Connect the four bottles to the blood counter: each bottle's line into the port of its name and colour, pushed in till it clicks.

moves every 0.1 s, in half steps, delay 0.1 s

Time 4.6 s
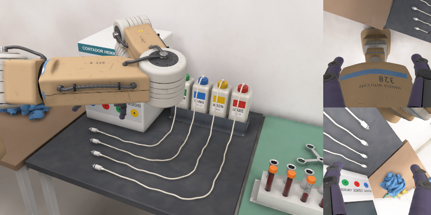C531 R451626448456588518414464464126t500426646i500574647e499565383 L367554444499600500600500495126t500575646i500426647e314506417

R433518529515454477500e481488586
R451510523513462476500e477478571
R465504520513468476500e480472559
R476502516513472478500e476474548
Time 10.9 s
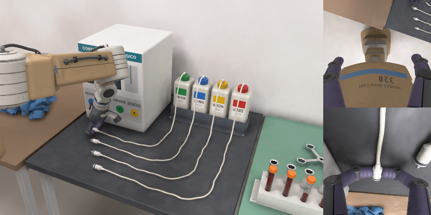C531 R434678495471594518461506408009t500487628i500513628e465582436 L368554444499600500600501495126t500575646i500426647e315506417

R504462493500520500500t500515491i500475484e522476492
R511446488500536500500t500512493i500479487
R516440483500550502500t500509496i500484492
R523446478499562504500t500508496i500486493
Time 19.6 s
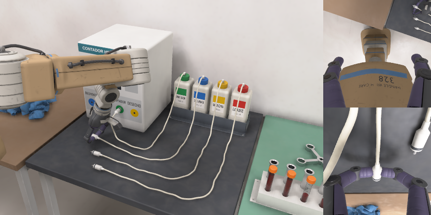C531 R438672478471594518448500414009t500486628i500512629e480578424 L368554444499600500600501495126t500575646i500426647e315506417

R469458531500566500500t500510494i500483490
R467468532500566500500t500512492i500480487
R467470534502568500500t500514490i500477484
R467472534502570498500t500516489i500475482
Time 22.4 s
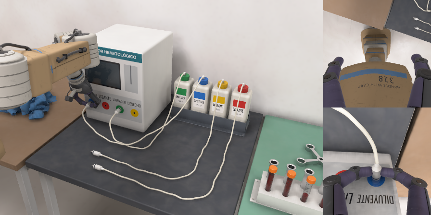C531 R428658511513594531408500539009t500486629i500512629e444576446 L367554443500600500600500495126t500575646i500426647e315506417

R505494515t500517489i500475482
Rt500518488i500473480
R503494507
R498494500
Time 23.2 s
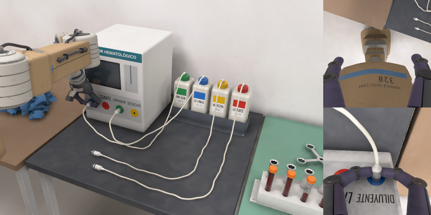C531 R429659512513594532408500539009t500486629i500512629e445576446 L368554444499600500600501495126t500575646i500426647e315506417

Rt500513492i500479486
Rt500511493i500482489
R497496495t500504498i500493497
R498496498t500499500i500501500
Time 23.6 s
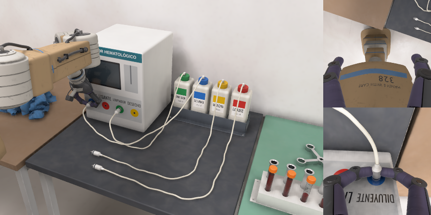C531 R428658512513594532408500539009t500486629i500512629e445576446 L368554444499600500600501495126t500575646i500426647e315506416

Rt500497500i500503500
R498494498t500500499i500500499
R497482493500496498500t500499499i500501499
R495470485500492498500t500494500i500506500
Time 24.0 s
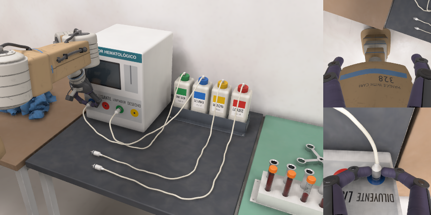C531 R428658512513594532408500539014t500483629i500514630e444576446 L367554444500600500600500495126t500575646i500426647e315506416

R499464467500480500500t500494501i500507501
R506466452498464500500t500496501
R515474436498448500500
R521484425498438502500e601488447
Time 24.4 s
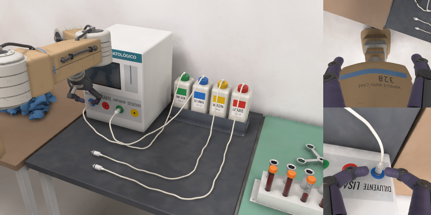C531 R429651505508594534402501521026t500478630i500520630e454573443 L368554444500600500600500495126t500575646i500426647e315506416

R527492420498432502500e598488438
R527500420498430500500
R527508420498430500500
R529518418498430502500
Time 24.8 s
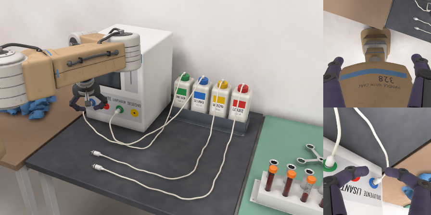C531 R434651489492594533404501472026t500478630i500521630e474571431 L368554444500600500600500495126t500575646i500426647e315506417

R529530416500430502500
R530540414500430502500
R530548414498430502500
R529552418498432500500
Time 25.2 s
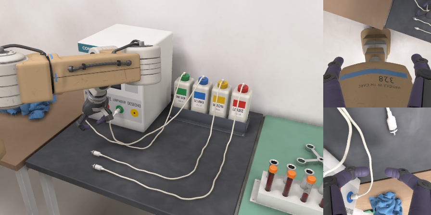C531 R440658471476594524430501429026t500478630i500521630e487573416 L368554444500600500600500495126t500575646i500426647e315506417

R524546431500446500500
R516532450500460500500
R510516471500478500500
hold
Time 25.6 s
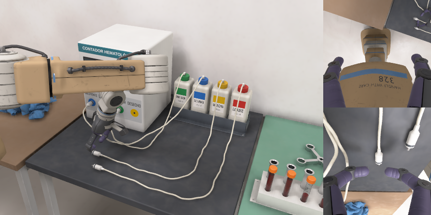C531 R445667458469594514460500409026t500478630i500521630e491575408 L368554444500600500600500495126t500575646i500426647e315506417

hold
R498496500500500500500
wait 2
R496510499
R494524501
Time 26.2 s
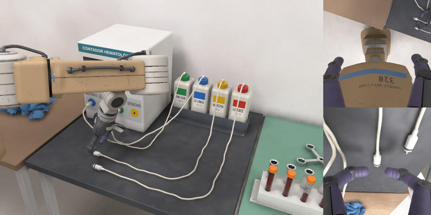C531 R445668458469594514461500408026t500478630i500521630e491575407 L368554444500600500600500495126t500575646i500426647e315506417

R492536500
R492538500t500506500i500495500
R494530501
R494520501i500495500
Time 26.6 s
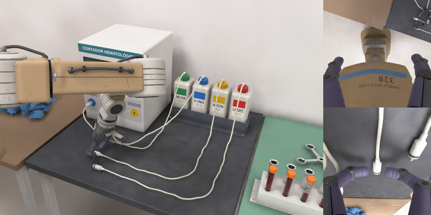C531 R444675459469594513461500408024t500479630i500520630e490579409 L368554444499600500600500495126t500575646i500426647e315506417

Rt500503500i500495500
Ri500496501
Rt500502501i500501501
Rt500504497i500490495
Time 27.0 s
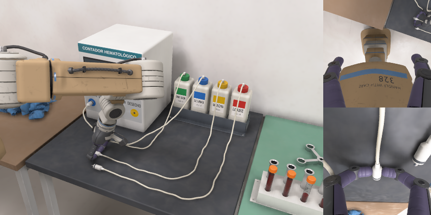C531 R444677459469594514461500408013t500484630i500514630e489580410 L367554444500600500600500495126t500575646i500426647e315506417

Rt500511492i500480486
Rt500517488i500472479
Rt500515490i500476483
R498494500500502500500t500513493i500479488
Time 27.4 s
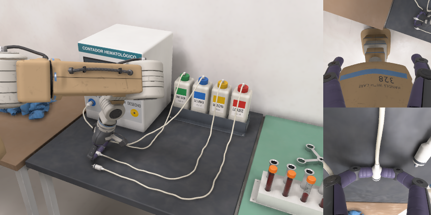C531 R444678459469594513461500408009t500486628i500512628e489581410 L368554444499600500600501495126t500575646i500426647e315506417

R500480502500510500500t500509496i500484492
R505462505500518500500t500507497i500487494e510478490
R516448511500536500500e513472486
R525442519500552500500
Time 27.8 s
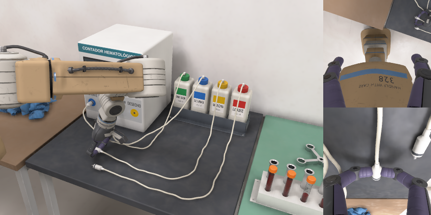C531 R445673460470594516452500412010t500486629i500512629e490579409 L368554444499600500600501495126t500575646i500426647e315506417

R532448525500562500500t500509495i500485492
R535458530500566500500t500511493i500483489
R534466531500566500500t500513492i500480487
R536470532500568500500t500515491i500477485
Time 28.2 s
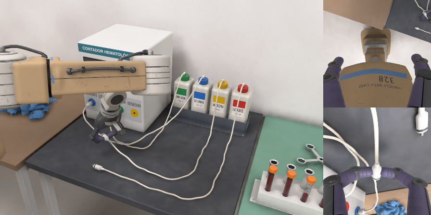C531 R452664466480594528419500442010t500486629i500512629e492574405 L368554444499600500600501495126t500575646i500426647e315506417

R536472532500570498500t500516490i500475482
R534474533500568498500t500518488i500473479
R534476535500566500500
R535480540500568500500
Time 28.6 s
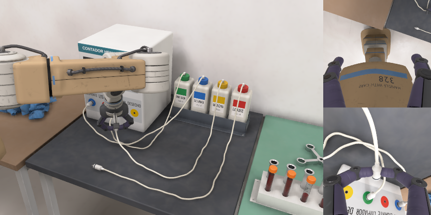C531 R460659474496594534401500488009t500486629i500512629e492573407 L368554444499600500600501495126t500575646i500426647e315506417

R536488544500566498500
R533496548500558498500e467498554
R524502542500540498500
R514504533500526498500
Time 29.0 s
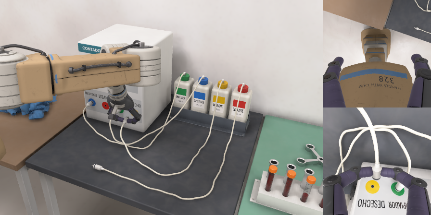C531 R468657483511594532405500532009t500487629i500512629e487573416 L368554444499600500600501495126t500575646i500426647e315506417

R505504515
Rt500516490i500474482
R498496498t500512492i500479486
Rt500509495i500484491
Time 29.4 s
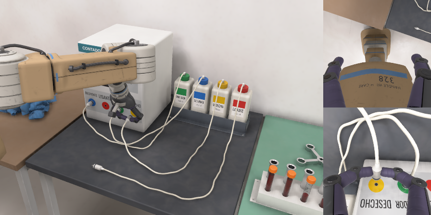C531 R470658487514594531408500539009t500486629i500512629e484574420 L368554444499600500600501495126t500575646i500426647e315506416

R498496500t500507496i500487493
R502496511
R506496522
R504496519
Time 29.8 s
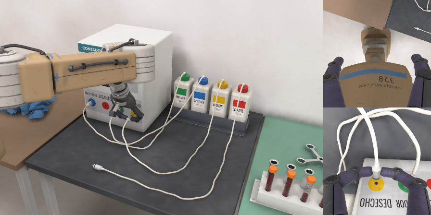C531 R471658488514594531408501539010t500485629i500512630e483574421 L368554444499600500600501495126t500575646i500426647e315506417

R503496513
R502494509
R502494509
R502494509
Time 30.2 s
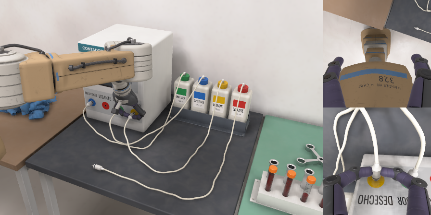C531 R472658491514594531408501539010t500485629i500512630e482574423 L368554444499600500600500495126t500575646i500426647e315506416

R504494511t500510494i500484490
R505496513t500512493i500481488
R505496515t500514492i500479486
R505494515t500515491i500476483
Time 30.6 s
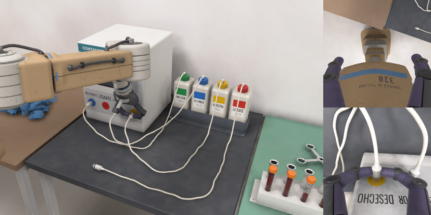C531 R472658493514594531408501539009t500486628i500512629e481574424 L367554443500600500600500495126t500575646i500426647e315506417

R505494515502502500500t500517490i500474481
Rt500517489i500473480
R502494509t500517489
R500494502
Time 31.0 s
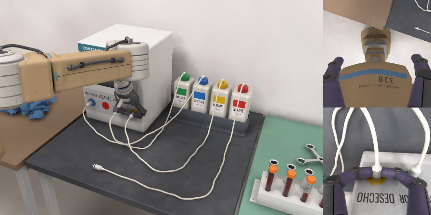C531 R473658494514594531408501539009t500486628i500512629e480574425 L367554443500600500600500495126t500575646i500426647e315506417

R495494495
R495494493
hold
Rt500514491i500477484
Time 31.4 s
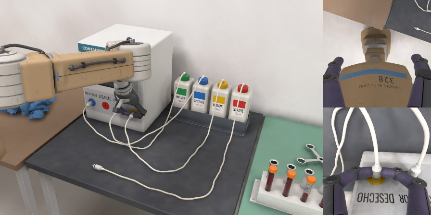C531 R473658493514594532408500539009t500486628i500512629e481574424 L368554444499600500600501495126t500575646i500426647e315506417

Rt500511493i500481488
Rt500507496i500487493
R498496498t500503499i500495498
R498496500t500499500i500501500
Rt500497500i500503500
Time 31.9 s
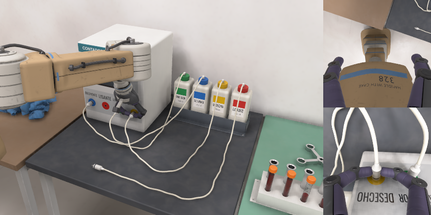C531 R473658493514594531408500539011t500485629i500512630e481574424 L367554444499600500600500495126t500575646i500426647e315506416

R498494498t500500499i500500499
R497484493500496500500t500499499i500501499
R493472484500492500500t500495500i500507500
R486464469500480500500
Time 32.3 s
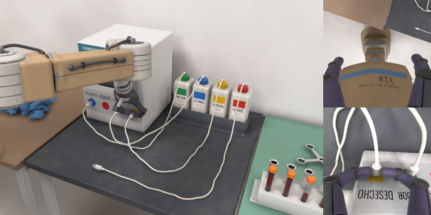C531 R472656493513594532407500537014t500483629i500514630e481573423 L368554444499600500600501495126t500575646i500426647e315506417

R481464455500466500500t500496501
R476472438500448500500t500499501
R470482427500436500500
R469492422498432500500
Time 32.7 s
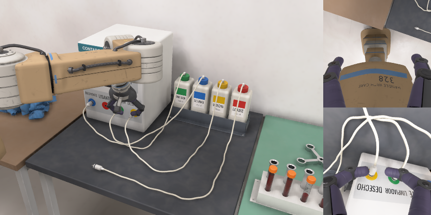C531 R468650482504594535400501509026t500478630i500521630e488570415 L368554444500600500600500495126t500575646i500426647e315506417

R466500424498432500500
R465510419498428502500
R467518422500430502500
R467530420500430502500
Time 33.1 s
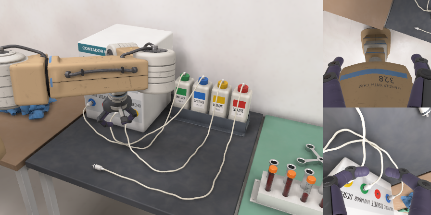C531 R461652466487594531408501460026t500478630i500521630e495570401 L367554444500600500600500495126t500575646i500426647e315506417

R464540417500430502500
R464548417500432502500
R465552419500434500500
R471544433500446500500
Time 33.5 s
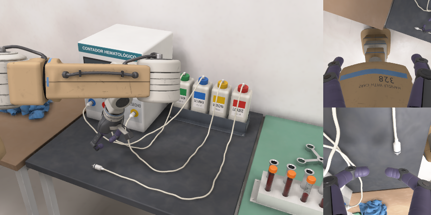C531 R453663447472594520444501417026t500478630i500521630e497572392 L368554444500600500600500495126t500575646i500426647e315506417

R477532451500460500500
R488516471500478500500
R494504489500492500500
hold
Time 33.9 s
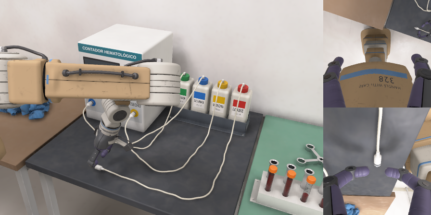C531 R450668440469594514461501408026t500479630i500521630e497573391 L368554444500600500600500495126t500575646i500426647e315506417

hold
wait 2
R500496500
hold
hold
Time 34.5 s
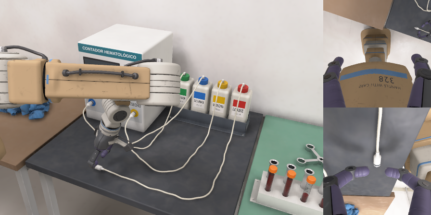C531 R450668440469594514460501408026t500478630i500521630e497573391 L368554444499600500600501495126t500575646i500426647e315506417

hold
R496510499e497498514
R494524501e494508519
R491534502e494514519
R490540500t500506500i500495500
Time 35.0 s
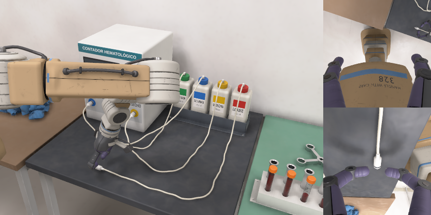C531 R450670441469594514460501408026t500478630i500521630e497574393 L368554444499600500600501495126t500575646i500426647e315506417

R492532500500500500500
R494520499
R496508499t500503500i500495500
hold
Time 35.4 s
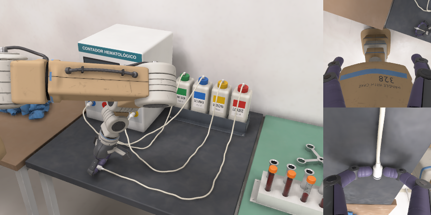C531 R448677441469594513461500408016t500484630i500517630e495577396 L368554444500600500600500495126t500575646i500426647e315506417

Ri500499501
Rt500504497i500491495
Rt500511492i500480487
Rt500516488i500473479
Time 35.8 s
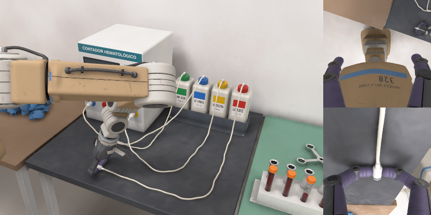C531 R448678441469594514461500408011t500486629i500514629e495577397 L368554444500600500600500495126t500575646i500426647e315506417

Ri500474482
R498494500500502500500t500514492i500477486
R497480505500508500500t500510495i500482491
R495462515500518500500t500507497i500487494
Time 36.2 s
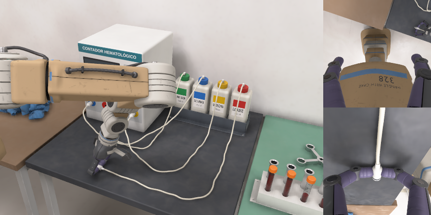C531 R448677442469594514459500409009t500487628i500513629e495577397 L368554444499600500600501495126t500575646i500426647e315506417

R490448531500532500500
R484442548500546500500
R480448567500558498500t500508495i500486492
R478458579500566498500t500510494i500483490
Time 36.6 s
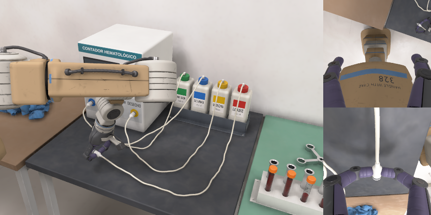C531 R446667450474594522437500422010t500486629i500513629e496575397 L368554444499600500600501495126t500575646i500426647e314506417

R476466587500572500500t500512492i500480487
R476470587500572500500t500514491i500478485
R475472591502574500500t500516490i500475483
R476474589502572498500t500517489i500473480e439494592
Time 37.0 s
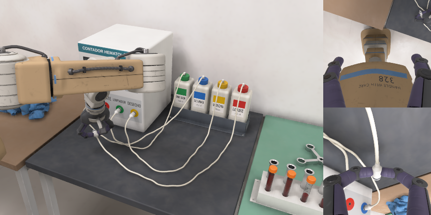C531 R442661469488594532407500464009t500487628i500512629e490575411 L368554444499600500600501495126t500575646i500426647e315506417

R477474591500574498500
R480478590500570498500
R489488584500562500500
R499496575500554500500
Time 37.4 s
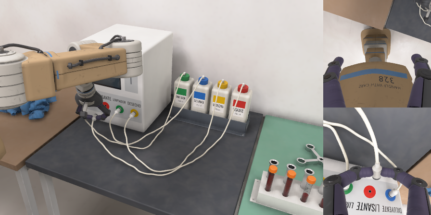C531 R438657488505594534401500514009t500487628i500512629e475574429 L367554444499600500600501495126t500575646i500426647e315506417

R507504555500540498500
R509508535502524498500
R507506516502512498500
Rt500516490i500475482
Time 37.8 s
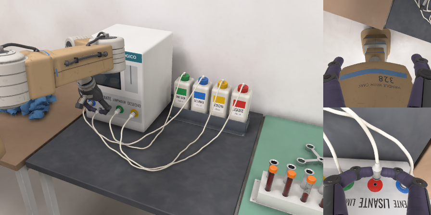C531 R440658499513594531408500538009t500487628i500512629e463575438 L368554444499600500600501495126t500575646i500426647e315506416

Rt500513493i500480487
Rt500509495i500484491
Rt500507496i500488493
hold
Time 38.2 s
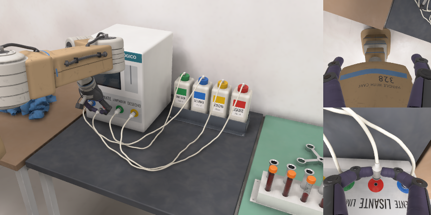C531 R440658499514594532408500539009t500486629i500512630e463576438 L368554444499600500600501495126t500575646i500426647e315506416

hold
R503496507
R509496518
R510496522
R507496516
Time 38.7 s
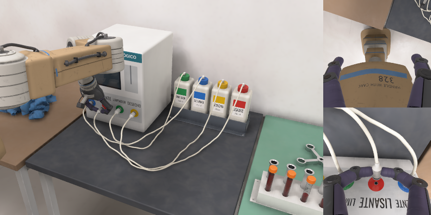C531 R441659501513594532408500539010t500486629i500512630e462576439 L368554444499600500600501495126t500575646i500426647e315506417

R504496511
R502494509
R502494509
R504494511t500510495i500484491
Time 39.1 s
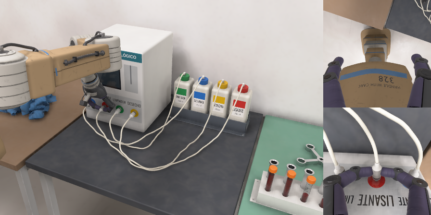C531 R443658504513594531408500539010t500486629i500512629e460575440 L367554444499600500600500495126t500575646i500426647e315506416

R503496513t500512493i500482488
R505496515t500513492i500479486
R505494515t500515491i500477484
R505494515t500517490i500475482
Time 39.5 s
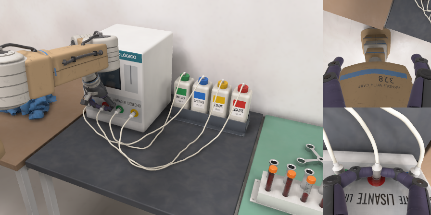C531 R443658506514594531408500539009t500486628i500512629e459576440 L367554443500600500600500495126t500575646i500426647e315506417

R504494511t500517489i500473480
hold
R501494504
R498494498
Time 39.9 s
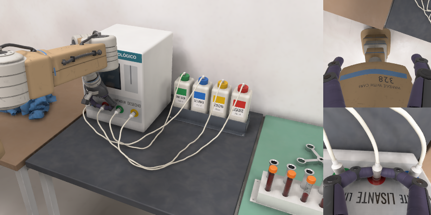C531 R444658506513594531408500538009t500487628i500512629e458575441 L367554443500600500600500495126t500575646i500426647e315506417

R497494493
hold
hold
Rt500514491i500477484
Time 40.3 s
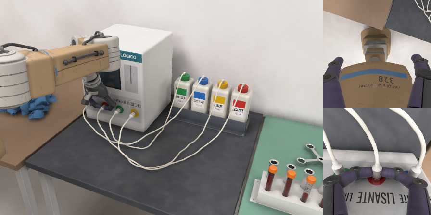C531 R443658506514594532408500539009t500487628i500512629e460575440 L368554444499600500600501495126t500575646i500426647e315506417

Rt500511494i500482489
Rt500507497i500488494
R498496498t500502499i500496499
Rt500499500i500501500
R500498500t500497499i500503499
